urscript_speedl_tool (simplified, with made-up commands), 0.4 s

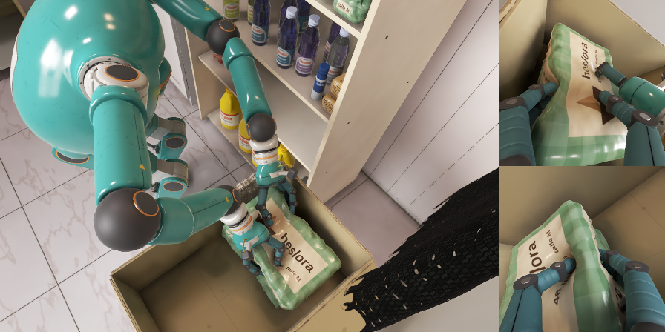R 70 872 210, 50 74 -45, -87 44 -24, 30, tips 0 -17 141, 12 23 146, -12 37 147. L 88 813 327, 20 66 -72, -69 -42 -59, 67, tips 0 35 146, 12 -44 146, -12 -53 147. Camera 1083, 1 86 50, 100 -2 0

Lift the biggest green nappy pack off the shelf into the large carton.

right: speedl(in_tool([-0.014, -0.005, 0.009, -0.08, 0.05, -0.10]), a=5)
right: rq_move(230)
right: set_thumb([0.000, 0.002, 0.000])
right: set_index([0.000, -0.003, 0.000])
right: set_middle([0.000, -0.002, 0.000])
left: speedl(in_tool([-0.002, 0.000, 0.000, 0.00, 0.00, 0.00]), a=5)
left: rq_move(158)
left: set_thumb([0.000, 0.000, 0.000])
left: set_index([0.000, 0.019, 0.000])
left: set_middle([0.000, 0.036, -0.008])
